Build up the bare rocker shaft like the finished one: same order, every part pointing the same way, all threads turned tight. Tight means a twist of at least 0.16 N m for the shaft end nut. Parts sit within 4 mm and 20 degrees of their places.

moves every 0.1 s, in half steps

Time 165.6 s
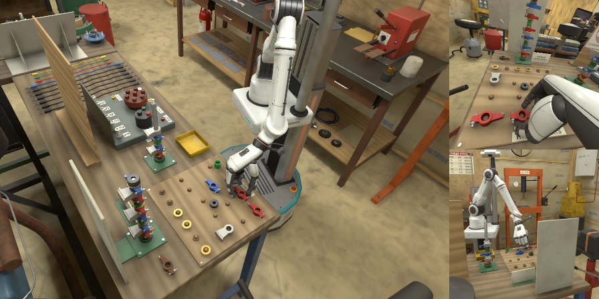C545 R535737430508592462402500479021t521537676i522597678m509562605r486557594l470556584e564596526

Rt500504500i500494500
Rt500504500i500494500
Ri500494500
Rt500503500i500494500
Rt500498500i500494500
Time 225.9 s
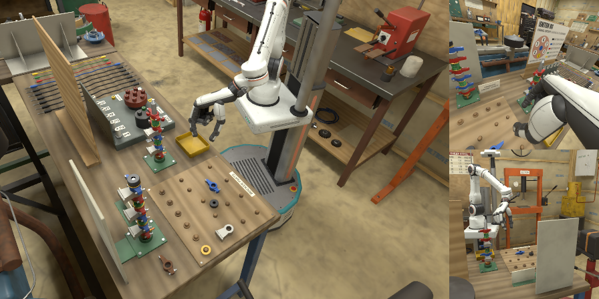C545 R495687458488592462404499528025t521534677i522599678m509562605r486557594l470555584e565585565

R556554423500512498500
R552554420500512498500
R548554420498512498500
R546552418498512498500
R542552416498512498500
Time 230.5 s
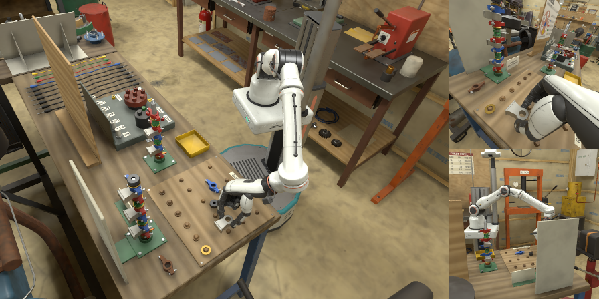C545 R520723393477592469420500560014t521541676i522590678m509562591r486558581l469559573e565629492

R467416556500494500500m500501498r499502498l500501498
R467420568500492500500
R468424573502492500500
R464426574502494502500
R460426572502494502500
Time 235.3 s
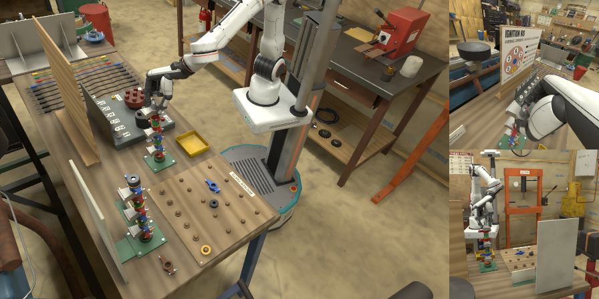C545 R448673475476592469420500560014t521542676i522590678m509563590r486560580l469559572e555586556

hold
hold
R502498502t501513497i502486496m500501499r500501499
Rt500504499i500495499m500501500r500501500
Rt500499500i500501500m500499500r500499500
Rt500499500i500501500m500499501r500499500
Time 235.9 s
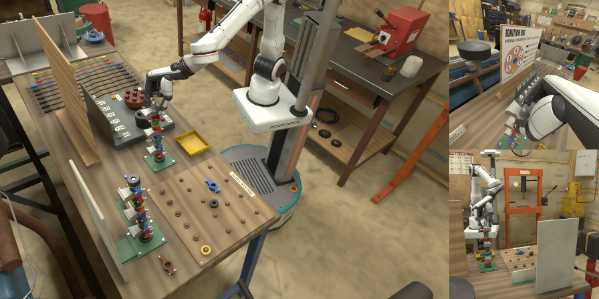C545 R448673475476592469420500560016t521541676i521592679m509564589r486560580l469559572e555587555

Rt500498500i500501500
Rt500498500i500501500
Rt500494500i500506499m500500502r500500502l500499502
Rt500495500i500507499m500500505r500499505l501496504
Rt500497500i500504499m500499506l500499506
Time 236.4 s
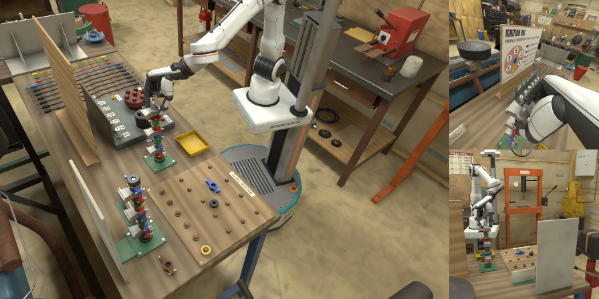C545 R448673475476592469420500560024t521535676i521598678m509563592r486559582l469558574e555587555

Rm499500509r500498509l502497506
R500496502i500499500m499500509l501499508
R502480504m500500508r500499506
R504462506m500499505r500500503
R513460517500496500500m500500503r500500503l500500502
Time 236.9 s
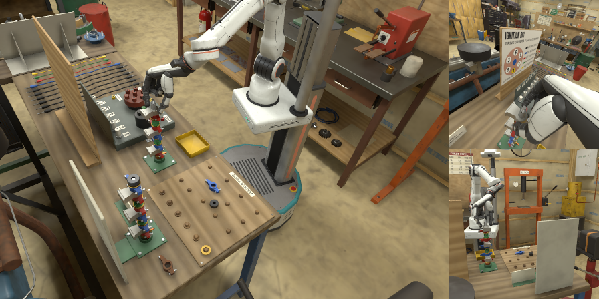C545 R448669475476592469420500560024t521535676i522599678m509562604r486557592l470555583e556586557

R525472527500490500500
R548486540500482500500
R570498549500472500500
R584516544500468500500
R589536530500466498500
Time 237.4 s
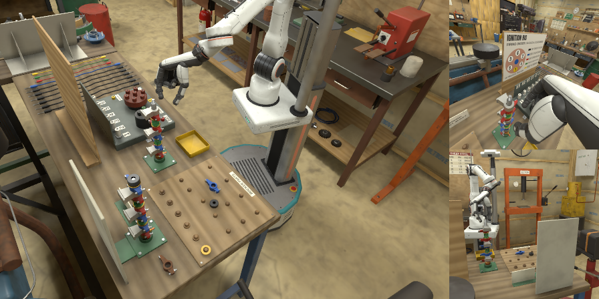C545 R463667484482592465410499543024t521535676i522599678m509562605r486557594l469555585e570585574

R584552508500468498500
R578562492500468498500
R571568477500472498500
R566572467500474498500
R558574459500476498500
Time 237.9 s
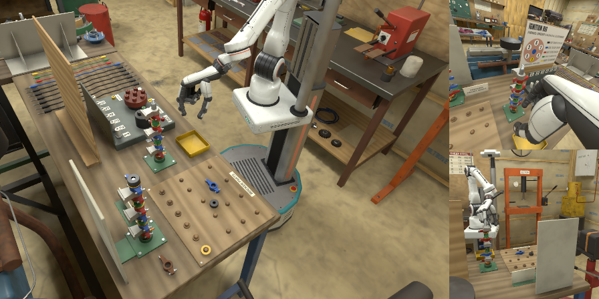C545 R484684481493592462401499517024t521535676i522599678m509562605r486557594l469555585e576587583

R552574453498478498500
R549574444498480498500
R545572440500482498500
R541572436500482498500
R537570434498482498500
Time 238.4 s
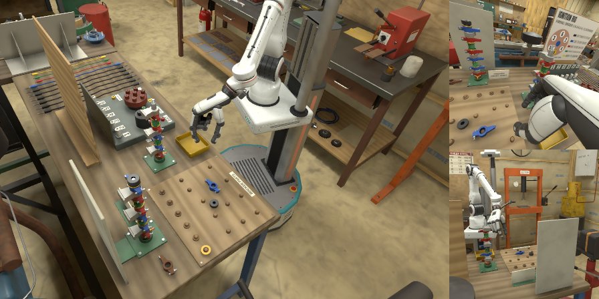C545 R498704466500592462400499498024t521535676i522599678m509562605r486557594l469555585e566585570

R535568430498484498500
R534568428498484500500
R530566425498484500500
R527560429498486500500
R523546441498488500500
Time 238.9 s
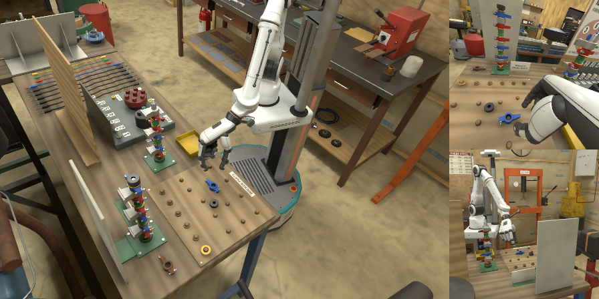C545 R507722447506592463401500483024t521535676i522599678m509562605r486557594l469555585e558588546

R516532457498490500500
R507514476
hold
hold
hold
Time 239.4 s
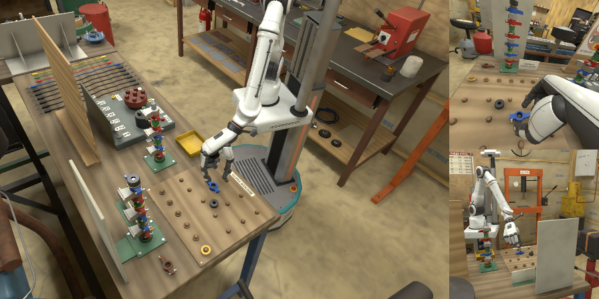C545 R509727441508592462402500479024t521535676i522599678m509562605r486557594l469555585e556590539

R498498500
hold
R498498500
R498498500
hold
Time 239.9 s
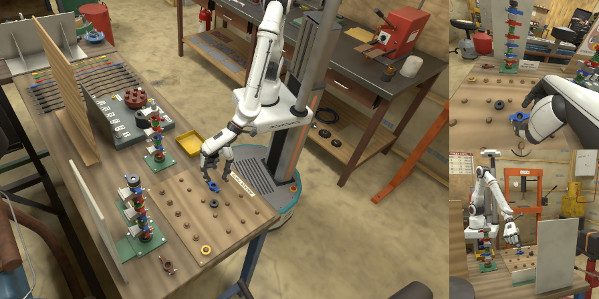C545 R509727440508592462402500479024t521535676i522599678m509562605r486557594l469555585e556590539

R498498502
hold
hold
R490506496
R483518489
R484534491
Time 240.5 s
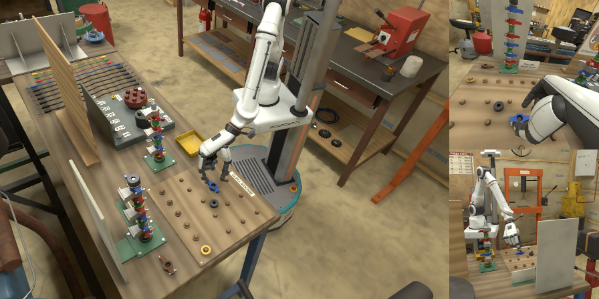C545 R507729439508592462402500479024t521535676i522599678m509562605r486557594l469555585e554592537

R494544496
R500538502
R500526502
R500510502
hold
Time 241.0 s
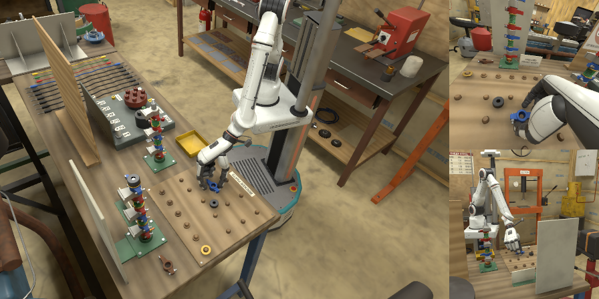C545 R506737438508592462402500479024t521535676i522599678m509562605r486557594l469555585e552595529

hold
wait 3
R502498504
hold
R502500504
hold
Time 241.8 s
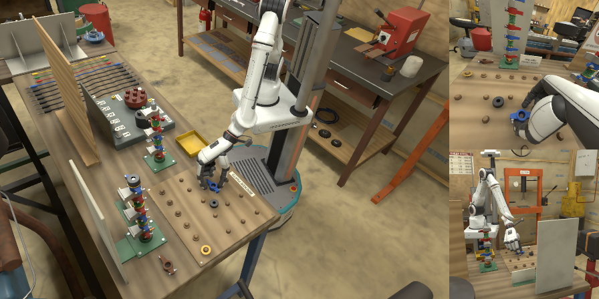C545 R506737438508592462402500479024t521535676i522599678m509562605r486557594l469555585e552595530

hold
hold
Rt501504500i500496500
hold
Rt501504500i500496500
Rt500503500i500496500
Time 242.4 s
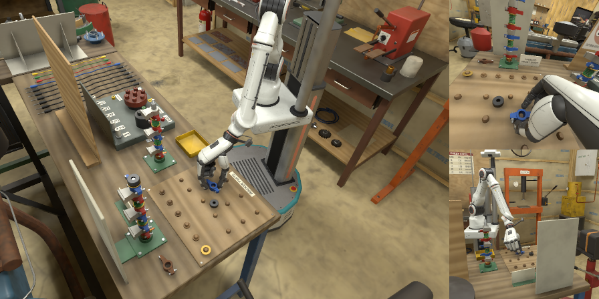C545 R506737438508592462402500479018t522539676i522596678m509562605r486557594l469555585e552595530

Rt500503500i500496500
Rt500503500i500495500
Rt500499500i500495500
Ri500495500
Ri500495500
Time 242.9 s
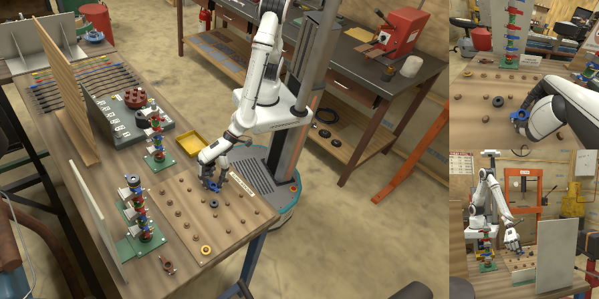C545 R506737438508592462402500479015t522539676i522589678m509562605r486557594l469555585e552595530

Rt500503500i500497499
Rt500508499i500494498m500500497r500500497l501501497
Rt501513497i501490496m500499495r500500496l501501496
R500496502m500500495r500500496
R500492502t501513497i502488497m500500495r500500496l501501496
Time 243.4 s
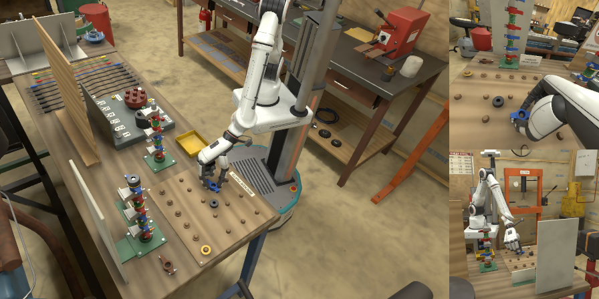C545 R506737438508592462402500479011t522542676i522587677m509562601r486557590l470556581e552595530

R500488502m500500495r500500496
R500486502r500500496l501501497
R500482502m500500496r500501496l500501497
R500474502m500500496r500501496l500501497
R498456502
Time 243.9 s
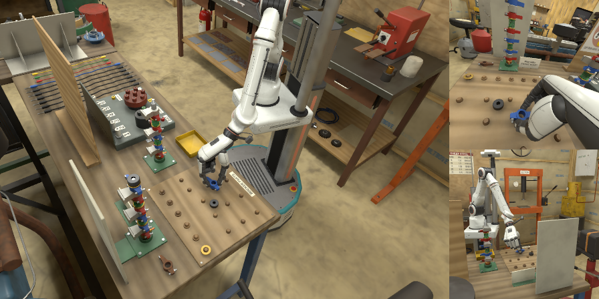C545 R506732438508592462402500479012t522542676i522587678m509562594r486558583l470558576e553593533

R496436506m500500496r499501497l500501497
R490416509
R483404513m500501497r499501498l500501498
R477396515m500502498r500502498
R475396517
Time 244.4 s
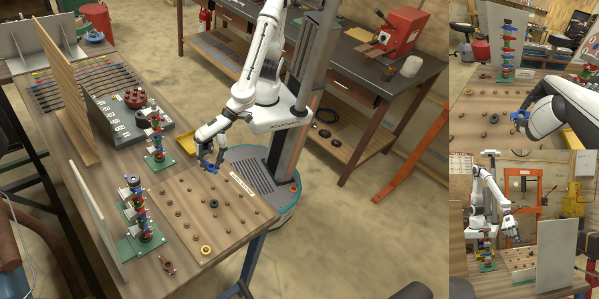C545 R502709441508592462402500479012t522542676i522588678m509564590r486559580l469559573e558587550

R471398521
R465400522
R461402524
R459404526
R454404530
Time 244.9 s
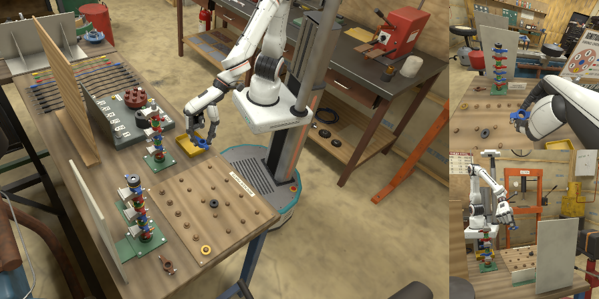C545 R493683447509592462402500479012t522542676i522588678m509564589r486560580l469559573e564585566

R450408534
R444414537500500502500
R440420539
R434424541
R428434545
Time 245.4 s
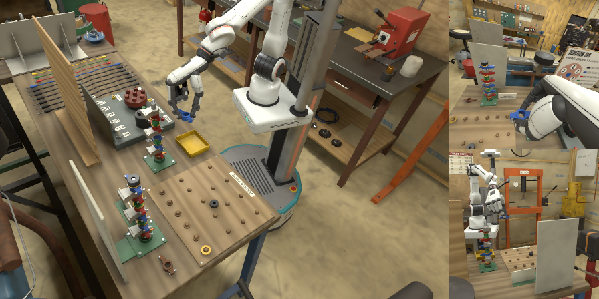C545 R477661457509592462402500479012t522542676i522588678m509564589r486560580l469559573e568585571

R421446550
R417460554
R413476556
R413492554
R424502548500500502500
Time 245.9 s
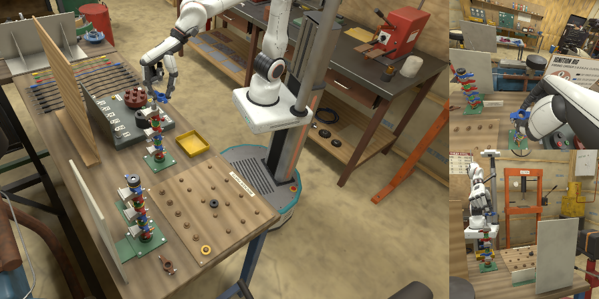C545 R454654471509592462402501478012t522542676i522588678m509564589r486560580l469559573e564585567

R442508539
R465508526
hold
hold
hold
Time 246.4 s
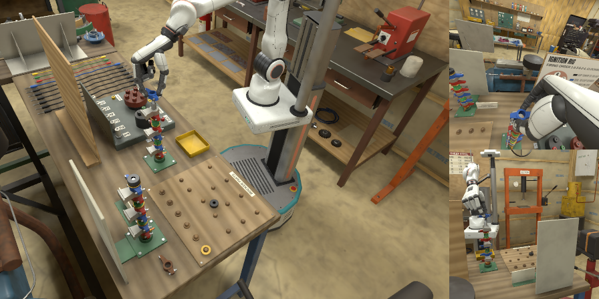C545 R447656475509592462402500478012t522542676i522588678m509564589r486560580l469559573e560585565

hold
R500512502
R500526502
R500532502
R500528502
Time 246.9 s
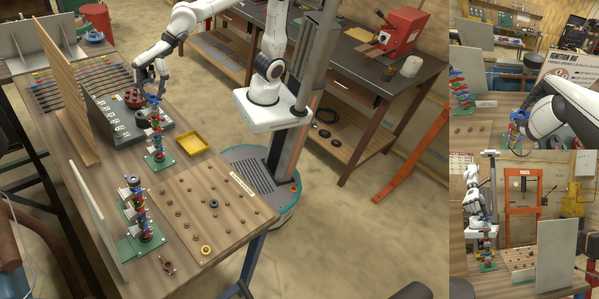C545 R447660475508592462402500478012t522542676i522588678m509564589r486560580l469559573e560585565

R502524504
R502524504
R502524502
R500520502
hold
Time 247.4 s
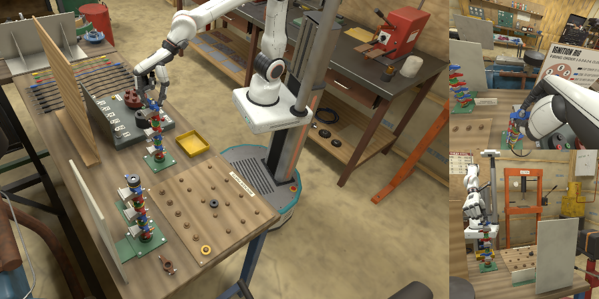C545 R447668475508592462402500478012t522542676i522587678m509564589r486560580l469559573e559585564

R500502502
hold
R502498502500498500500
hold
hold
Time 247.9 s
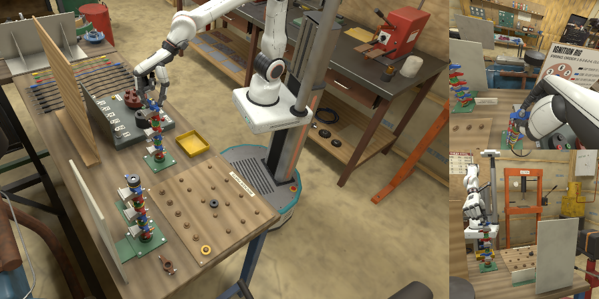C545 R447668475509592462403500477013t522542676i522587678m509564589r486560580l469559573e558585564

hold
Rt500510498i501492498r499501499l500500499
Rt499496501i499509502m500499502r499501500
Rt499472504i499528504m500500503r500499502l501499502
Rt499457502i498546501m499499508r500498505l501499502
Rt501452498i499541499m499498512r501496509l501498506
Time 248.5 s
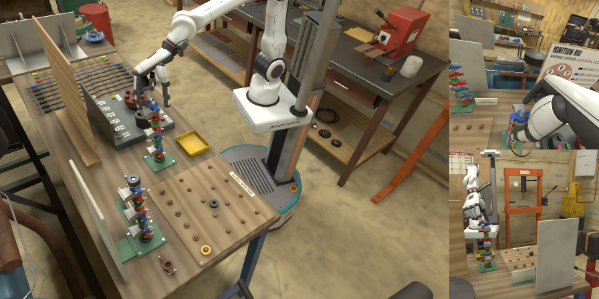C545 R447668475509592462403500477063t520509680i520624681m509563595r486559583l469558574e558585564

Ri501530496m500498511r500498511l501497510
Rt501482496i501518496m500500508
Rm500500504
Rr500500502l500500502
Rt500504501i500498501
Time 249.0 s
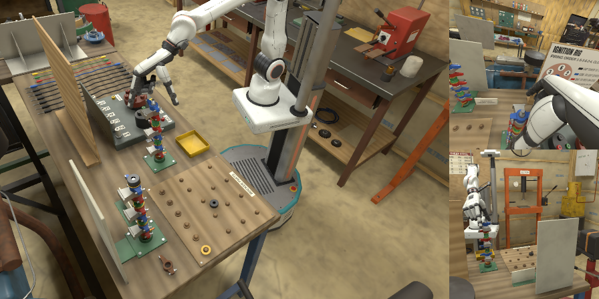C545 R447668475509592462403500477099t521484675i521648676m509562606r486557593l470555584e558585564

R502488504t500511502i500491502
R502474502t500515501i500489502
R509464486t500512500i500490500
R520464467502500500500t500509499i500496498
R533464446504500500500t500510500
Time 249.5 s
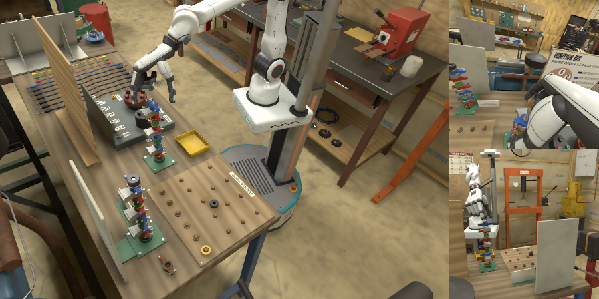C545 R450661470508592463403500478072t522503676i521631679m509562606r486557594l470555584e559585564

R542470428504500500500t500513500i500495499
R546488420504500500500t500513500i500490500
R546508418504500502500t500511500i500488500
R546524420t500508498i500489500
R544534424502500500500t500509491i500488495
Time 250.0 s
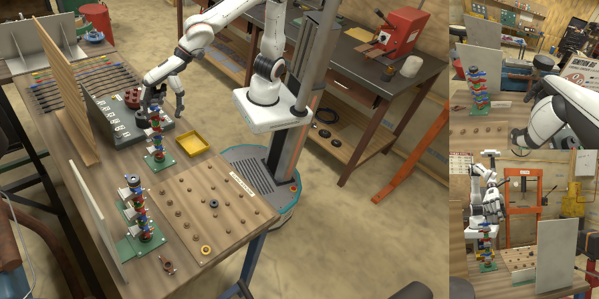C545 R462662449507594467402500478048t522520676i521617678m509562606r486557594l470555584e557586559

R544542428502500500500t500509486i500488489
R541548430502500500500t500506488i501488482
R539552432t500503492i502489484
R537556434500498500500t502507491i501497491
R537558436502498500500t502507492i501497496
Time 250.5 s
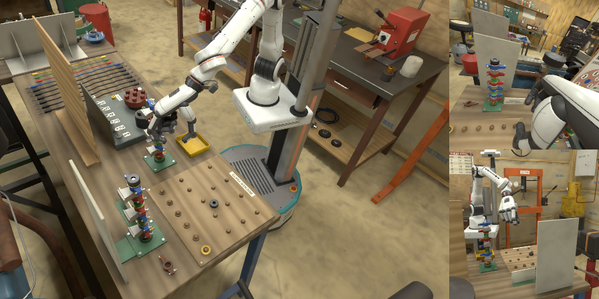C545 R472676429507595470402500478028t523532658i523601658m509562606r486557594l470555584e552589547

R537558438t501505494i500498498
R537560438t500501498
R535560440500500502500i500498500
R535560438t499497503i500499500
R535560440500500500500t500501500
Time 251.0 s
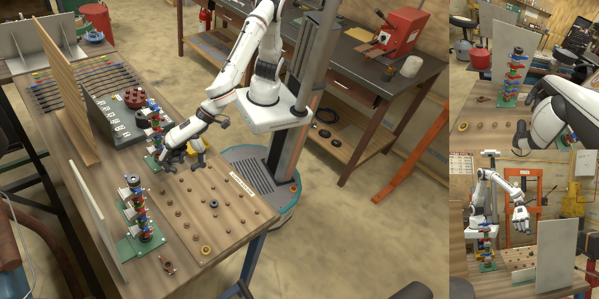C545 R482693412506596471402500478025t523533656i524598656m509562606r486557594l470555584e549594532

R533562440500500500500
R533562440
R535562440500500500500
R535560440502502500500
R533558438
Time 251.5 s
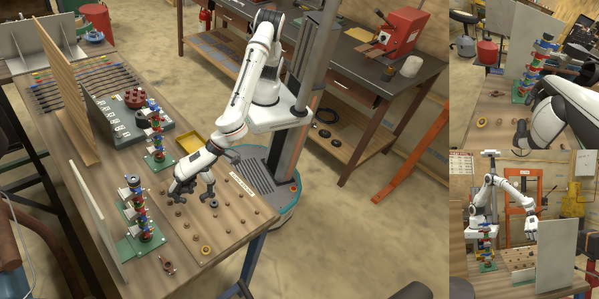C545 R491710395506596474402501479023t523535654i524598656m509562606r486557594l470555584e547605515

R535560436500500502500
R533560438502500502500
R535558438502500502500
R535556438502500502500
R533550442502500502500
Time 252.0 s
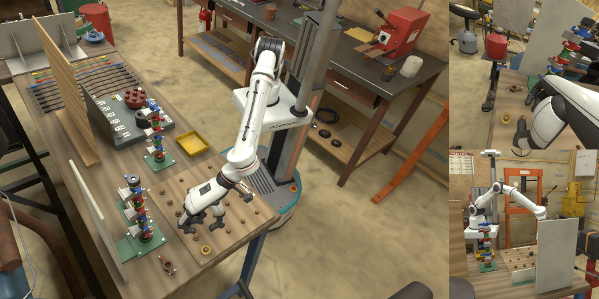C545 R499726379505597476402500479023t523535654i524598656m509562606r486557594l470555584e549622498

R528538453502500502500
R520526467502500500500
R511512483
hold
hold
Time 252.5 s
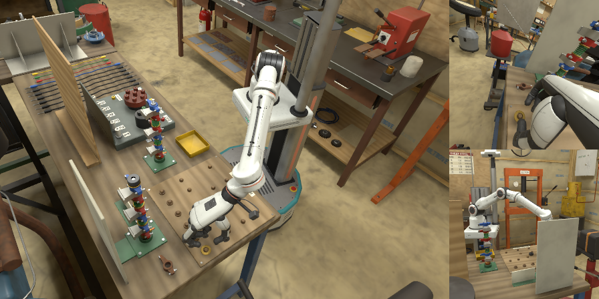C545 R503733371505598479402500479023t523535654i524598656m509562606r486557594l470555584e550633491

hold
hold
hold
R498514498
R496530494
R496538496
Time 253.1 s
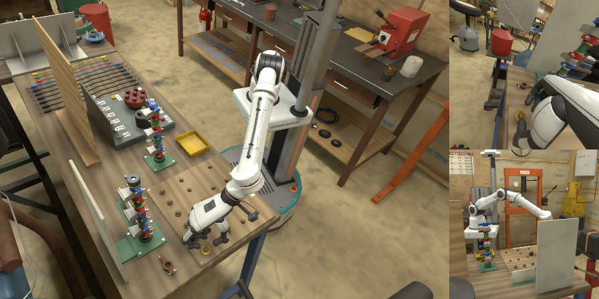C545 R503736370505598478402501479023t523535654i524598656m509562606r486557594l470555584e550635490

R498532498
R500524502
R502514502
R502504504
hold
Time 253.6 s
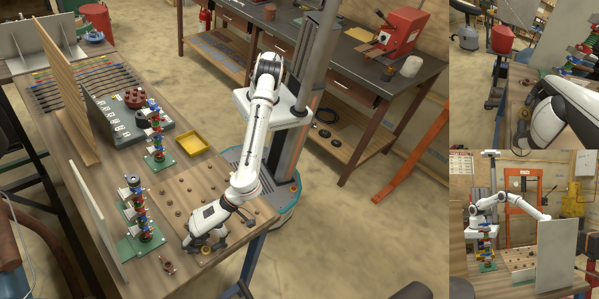C545 R503742369505597478402500479023t523535654i524598656m509562606r486557594l470555584e549638489

hold
hold
Rt500503500i500497500
Rt501505500i501495500
hold
Rt501503500i501495500
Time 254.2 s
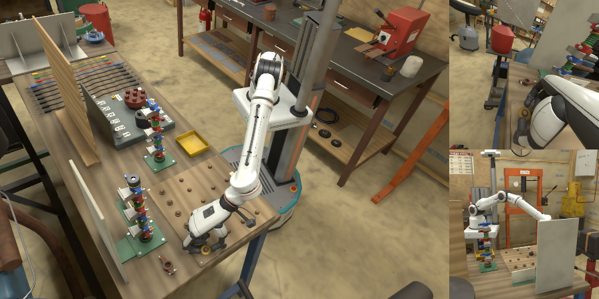C545 R503742369505597478402500479016t524540654i525593656m509561606r486557594l470555584e549638489

Rt500502500i500495500
Ri500495500
Rt500502500i500495500
Rt500499500i500499500
Rt500502499i500498499m500500497r500500498l501500498
Ri500497498m500500495r500500496l501501496
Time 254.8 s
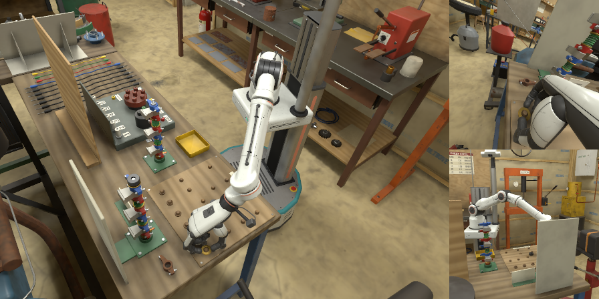C545 R503742369505597478402500479014t524540655i525589657m509561605r486557593l470555584e549638489

Rt501504499i501495498r500500496
R500494502m500500495r500500496l500500496
R500488502t500504499m500500496r500501496l500501497
R500478502m500500496l500501497
R500466506t500506498m500501496r500501497l500501497
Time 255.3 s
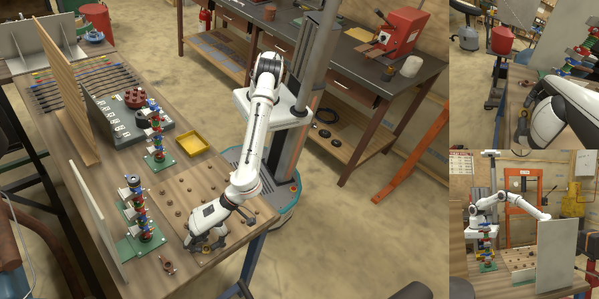C545 R502739369505597478402500479013t524541655i525588656m509561597r486558587l470557578e549637489

R495448520t500505498i500497499m500501496r500501497l500501497
R490430536t501504499i500498500
R486414549i500497499m500500499r499501498
R481408559t501505498r499501499
R479408563i501496498m500501499r499502498
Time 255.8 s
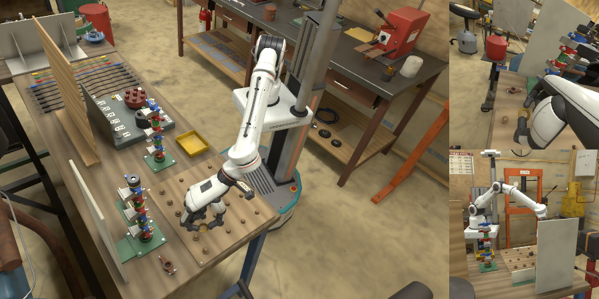C545 R499719381505597477402500479013t524541655i525589657m509562594r486559583l469558575e549621499

R477408567t501506498i501495498m500501497r500502498l500501498
R477408571502500500500r500501497
R474412573t501507497i501494498m500501497r500501497
R472416575l501500499
R470418577
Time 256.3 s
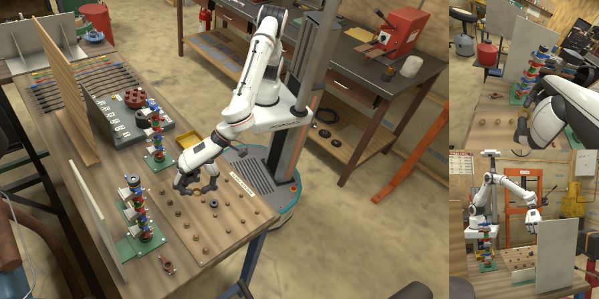C545 R492696399505597477402500479014t524541655i525588657m509564590r486561580l469559573e550603517

R468422579
R466424580
R462426584
R460432584
R456436586
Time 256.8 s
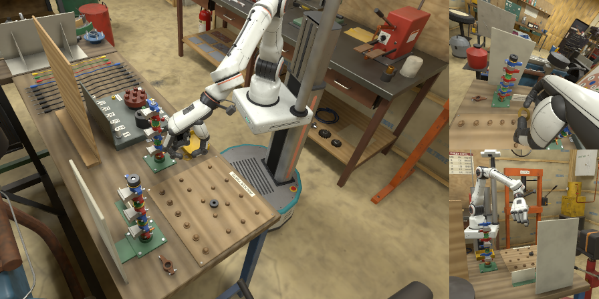C545 R482677421505597477402500479014t524541655i525588657m509564590r486561580l469559573e552592537

R452442588
R448448590
R445454591
R444460589
R439466591
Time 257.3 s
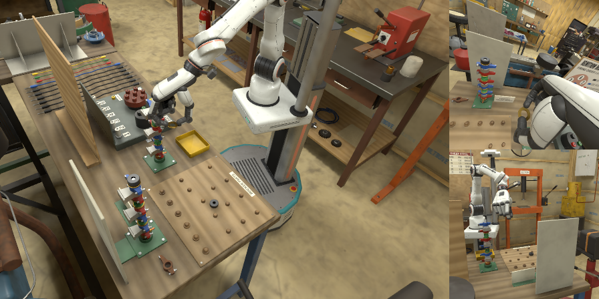C545 R469666442505597477402500479014t524541655i525588657m509564590r486561580l469559573e555587553

R435472593
R435478591
R437486593
R443496591
R458504578
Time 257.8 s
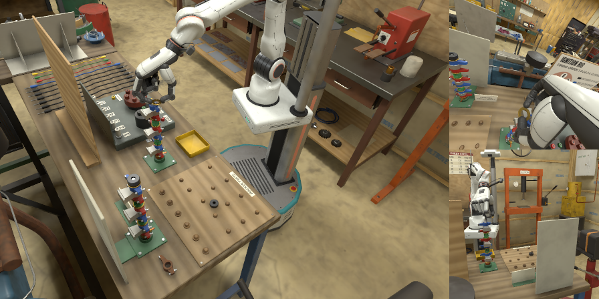C545 R452662466506597478402501478014t524541655i525588657m509564590r486561580l469559573e557586561

R475506559
R490504532
R498500510
Ri501495498m500500499
Rt501504498i500497499m500499500
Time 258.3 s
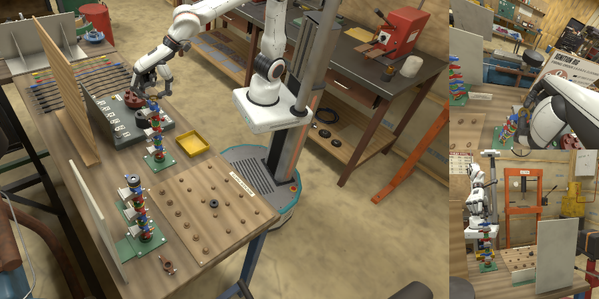C545 R448663474505597478402500479014t524541655i525588657m509564589r486561580l469559573e558585562

R502500502m500499502r500500501l501500502
R498512502506500502500m500499504r500499503l501499503
R496524500510500502500m500499504
R498526498508500502500r500499502
R500520500504500502500
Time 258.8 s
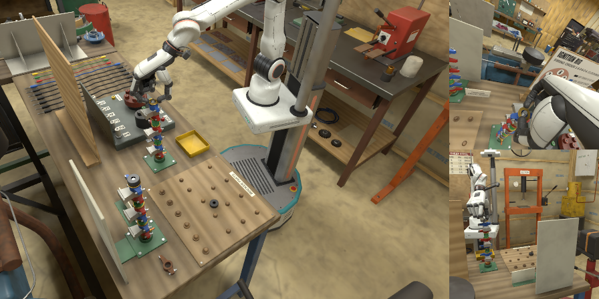C545 R448667474504598483402500479013t525541655i525589657m509563593r486560583l470558575e556586561

R502510502
hold
hold
hold
Rt500503500i500500502m500500501r500500501l501500501
Rt501494510i498512513m500500503
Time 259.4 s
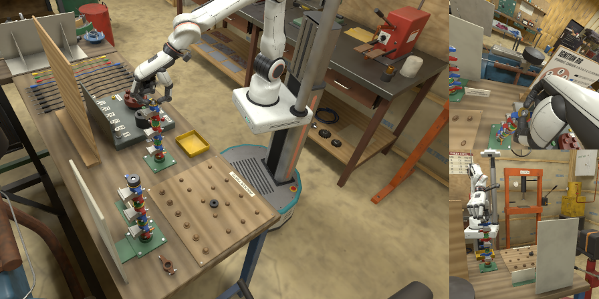C545 R448669474503599483402500479013t525541655i524589658m509562594r486559584l470558576e556586560

Rt496476521i495535522m500500506r500499503l501499502
Rt500457521i497551516m500500508l500499502
Rt498455511i500544505m500500508r500499503l500500504
Rt499468501m500500506r500500503l500500505
Rt498483497r500500503l500500504
